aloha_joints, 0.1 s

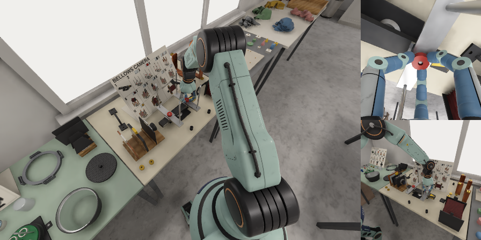R joints 14 51 80 2 44 59, 570 -145 84, 1 0 -100, 27 -96 0, 23, tips 0 -20 146, 17 10 146, -15 11 146. Torso joints 310. Base. Camera 33 177 771, 50 -26 -83, -46 -89 0
[0.246, 0.887, 1.400, 0.038, 0.763, 1.021, 0.16, 0.000, -0.020, 0.146, 0.017, 0.010, 0.146, -0.015, 0.011, 0.146, 0.310, 0.000, 0.000, 0.000]

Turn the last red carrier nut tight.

[0.244, 0.886, 1.399, 0.038, 0.765, 1.058, 0.06, 0.000, -0.017, 0.145, 0.013, 0.008, 0.145, -0.011, 0.008, 0.145, 0.310, 0.000, 0.000, 0.000]
